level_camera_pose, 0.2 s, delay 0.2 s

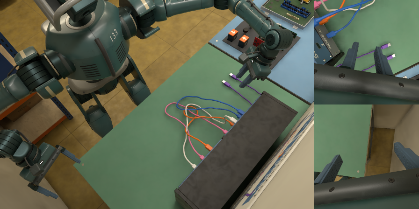R -359 775 184, 46 85 -24, -45 0 -89, 110. L 245 794 534, -35 94 -5, -12 1 99, 34. Base. Camera 1807, -8 87 49, 100 9 0
R410694296546585476455500411110 L561699383465594495488501599034 B500500500

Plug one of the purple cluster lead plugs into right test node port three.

L562705388463593507519501598034
